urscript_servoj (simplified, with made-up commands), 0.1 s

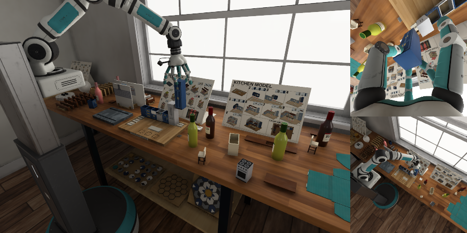R joints 39 44 81 -7 51 -35, 543 -428 311, -1 -12 -99, 100 0 -1, 49, tips 0 -32 147, 89 -29 145, 18 27 146, -19 27 146, -90 -29 145. Torso joints 867. Base. Camera -323 -1030 614, 71 54 -45, 58 -81 -6
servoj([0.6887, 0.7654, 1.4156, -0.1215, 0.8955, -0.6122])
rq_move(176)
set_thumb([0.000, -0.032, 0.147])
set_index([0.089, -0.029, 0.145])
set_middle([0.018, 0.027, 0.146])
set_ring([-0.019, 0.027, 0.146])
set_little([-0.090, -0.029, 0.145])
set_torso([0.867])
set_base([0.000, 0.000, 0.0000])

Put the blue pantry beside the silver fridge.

servoj([0.6865, 0.8386, 1.4203, -0.1257, 0.8177, -0.6011])
rq_move(201)
set_thumb([0.000, -0.018, 0.141])
set_middle([0.016, 0.015, 0.142])
set_ring([-0.017, 0.014, 0.142])
set_little([-0.089, -0.029, 0.145])
set_base([0.000, 0.000, 0.0001])
